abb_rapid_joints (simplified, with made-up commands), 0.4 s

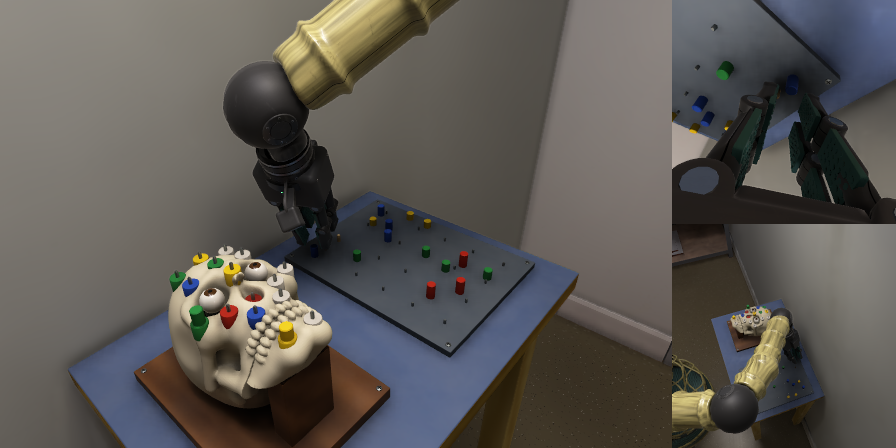R joints 126 16 50 106 -81 -72 132, 738 -42 44, 25 -34 -90, 81 59 0, 23. Torso joints 460. Camera 240 244 414, 71 -46 -54, -57 -82 -5
MoveAbsJ [125.9,15.6,49.6,105.6,-81.2,-72.5,131.6], v10, fine, tool0;
g_MoveTo 23.0;
Set_torso [459.8];

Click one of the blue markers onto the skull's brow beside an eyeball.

MoveAbsJ [125.6,15.4,49.1,105.8,-81.6,-71.8,132.0], v30, fine, tool0;
